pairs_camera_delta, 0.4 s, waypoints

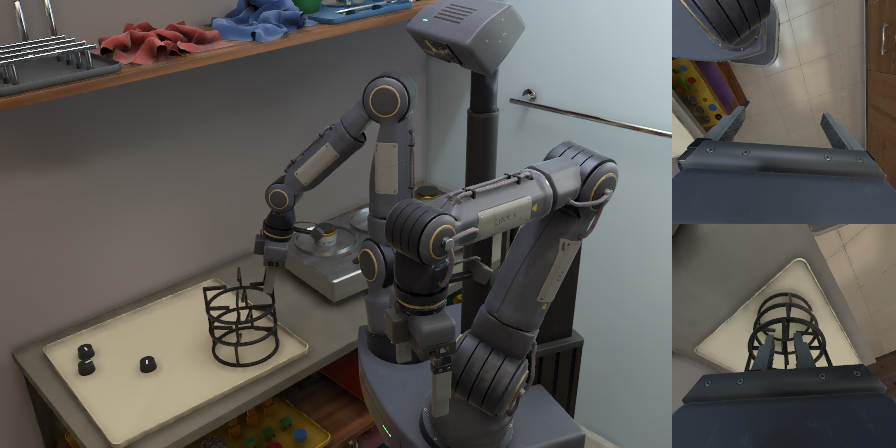R -153 135 1600, -20 89 41, 10 43 -90, 27. L 115 210 959, 5 90 44, 30 40 -86, 110. Base. Camera 1781, -5 -90 -44

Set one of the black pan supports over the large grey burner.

R: position x=+1 y=+1 z=+1 grip=-27 | L: position x=+0 y=+0 z=+0 rotation rx=-0.1 ry=+0.0 rz=+0.0 | base forward=+0 left=+0 turn_left=+0.0
